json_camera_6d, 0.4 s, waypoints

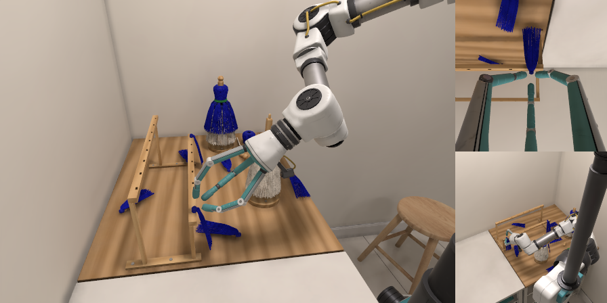R -52 102 551, -75 62 23, -20 12 -97, 21, tips 0 -17 200, 15 8 200, -15 8 199. Base. Camera 518, 1 -87 -49
{"arm": {"position": [-0.052, 0.102, 0.551], "rotation": [0.627, 0.778, -0.038, -0.203, 0.115, -0.972], "gripper": 0.021, "thumb": [0.000, -0.017, 0.200], "index": [0.015, 0.008, 0.200], "middle": [-0.015, 0.008, 0.199]}, "base": [0.000, 0.000, 0.000]}

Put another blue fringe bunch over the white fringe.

{"arm": {"position": [-0.071, 0.119, 0.558], "rotation": [0.628, 0.778, -0.038, -0.202, 0.115, -0.973], "gripper": 0.018, "thumb": [0.000, -0.014, 0.200], "index": [0.013, 0.007, 0.200], "middle": [-0.013, 0.007, 0.199]}, "base": [0.000, 0.000, 0.000]}
